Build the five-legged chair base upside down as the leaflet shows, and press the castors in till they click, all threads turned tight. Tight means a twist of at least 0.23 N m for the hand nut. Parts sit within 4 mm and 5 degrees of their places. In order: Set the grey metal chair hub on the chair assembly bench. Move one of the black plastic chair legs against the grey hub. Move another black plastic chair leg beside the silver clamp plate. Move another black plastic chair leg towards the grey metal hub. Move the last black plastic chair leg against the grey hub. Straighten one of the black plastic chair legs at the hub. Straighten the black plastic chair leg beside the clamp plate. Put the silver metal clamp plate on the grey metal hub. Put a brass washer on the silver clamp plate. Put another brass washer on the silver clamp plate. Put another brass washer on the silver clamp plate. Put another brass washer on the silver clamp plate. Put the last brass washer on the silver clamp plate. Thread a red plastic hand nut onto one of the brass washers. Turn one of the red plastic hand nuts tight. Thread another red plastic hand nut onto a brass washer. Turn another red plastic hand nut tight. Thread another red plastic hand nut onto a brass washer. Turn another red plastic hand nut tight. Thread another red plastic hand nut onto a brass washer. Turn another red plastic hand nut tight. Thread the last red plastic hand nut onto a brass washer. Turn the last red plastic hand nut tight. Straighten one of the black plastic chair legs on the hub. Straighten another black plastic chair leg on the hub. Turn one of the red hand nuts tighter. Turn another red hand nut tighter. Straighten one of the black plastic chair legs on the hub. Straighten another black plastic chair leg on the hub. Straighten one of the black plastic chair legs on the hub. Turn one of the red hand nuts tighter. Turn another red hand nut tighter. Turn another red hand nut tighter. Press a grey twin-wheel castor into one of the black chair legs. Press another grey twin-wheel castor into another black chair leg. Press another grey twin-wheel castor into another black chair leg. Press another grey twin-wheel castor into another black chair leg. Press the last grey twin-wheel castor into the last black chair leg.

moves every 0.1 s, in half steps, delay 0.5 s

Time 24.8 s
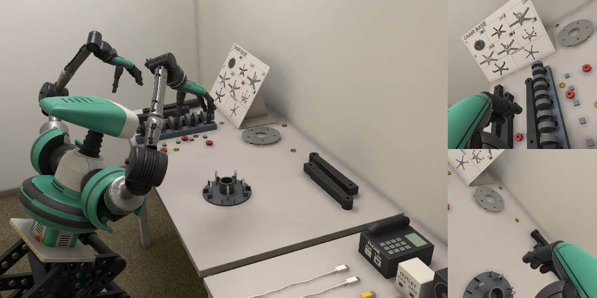C528 R472665619499600500577501564096t515488623i521606624m504606625r487607622l472604602e446663532 L402676714499600500424499435096t515512623i521394624m504394625r487393622l472396602e326685720

hold
R497494499 L497494499
R494480496e492480495 L496480495e512494504
R493464494501500497500e485460488 L493464494501500497500e517482506
R493450494e482442485 L494450496e511468502
R494446496e481436490 L494446496e512460498
R497442499e481434494 L497444499e516456496
R501450502e485440493 L503452501e509458495
R501458502e488444491 L503458501e502460493
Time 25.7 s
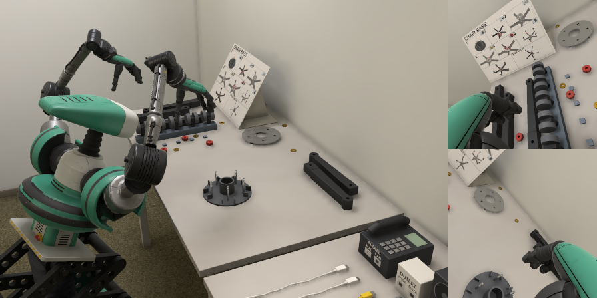C528 R471662618499600500577501564096t515488623i521606624m504606625r487607622l472604602e446661532 L401673714499600500424500435096t515512623i521394624m504394625r487393622l472396602e327685721

R500460500502500499500e488446490 L500458500e499460492
R499462498e488446490 L499460498e497462492
R500458500500500500500e489444493 L500460500e499462492
R501460502e490444495 L501460502e499462492
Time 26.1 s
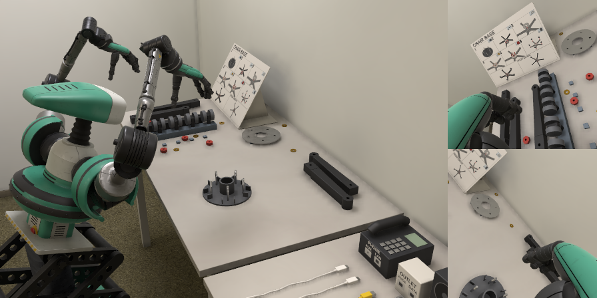C528 R470650618500600501577499564096t515488623i521606624m504606625r487607622l472604602e442648530 L400660713501600501424501435096t515512623i521394624m504394625r487393622l472396602e330677721

R503462501e492446495 L501464502e497462492
R503462501e492446495 L503462501e499462492
R503460501e492446496 L503462501e501460491
R503462503501500502500e493446498 L503464503501500502500e501462491
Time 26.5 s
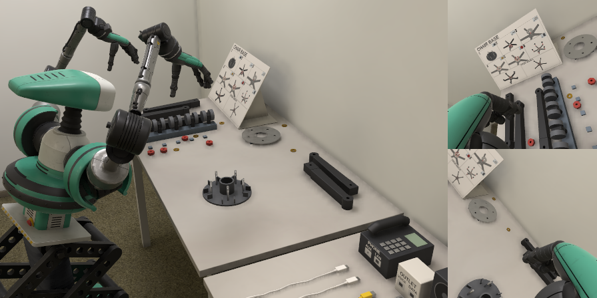C528 R470641618500600501577499564096t515488623i521606624m504606625r487607622l472604602e439636528 L400652713500600501424501435096t515512623i521394624m504394625r487393622l472396602e330668719

R503470503e495450498 L503472503e497466492
R504482505498500501500e498458494 L503482503498500501500e493474494
R503496503 L503496503498500501500
hold
